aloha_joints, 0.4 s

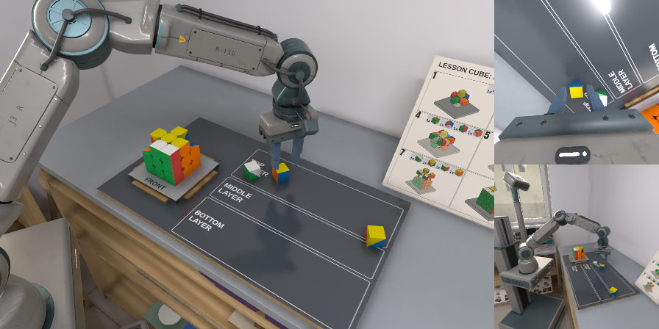R joints -42 49 -56 81 41 72 74, 638 101 860, 1 0 -100, -100 2 -1, 39. Torso joints 377. Camera 325 -404 1351, 31 70 -65, 92 -40 1
[-0.739, 0.851, -0.984, 1.406, 0.718, 1.257, 1.287, 0.35, 0.377]

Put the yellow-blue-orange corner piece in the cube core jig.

[-0.731, 0.882, -0.958, 1.422, 0.739, 1.211, 1.279, 0.35, 0.377]
